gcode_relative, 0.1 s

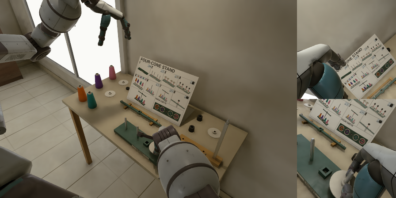R 592 -78 61, -9 17 -98, 86 51 1, 6, tips 24 38 133, 27 73 135, 8 55 81. L 599 271 481, 0 0 -100, -100 0 0, 119, tips 21 14 152, 30 -130 154, 6 -130 154. Base. Camera 204 -492 789, 49 62 -61, 79 -61 1

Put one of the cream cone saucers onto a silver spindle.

T1 G91 G1 X0.1 Y-0.2 Z-8.9 A0.0 B0.0 C0.0 S0.0
